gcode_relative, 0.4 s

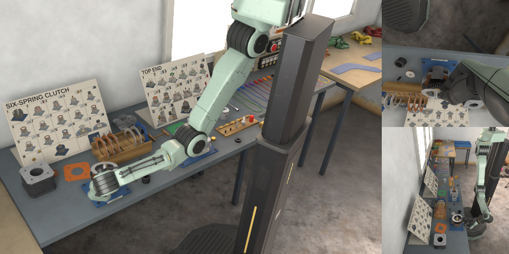R 404 391 128, 69 -71 -15, 7 27 -96, 0, tips 20 45 149, 23 60 150, 8 54 76, -13 52 68. Base. Camera -424 1202 1178, 41 -71 -58, -84 -54 8

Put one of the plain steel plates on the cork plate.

G91 G1 X-1.1 Y-2.1 Z-12.4 A0.6 B-3.7 C1.8 S0.0
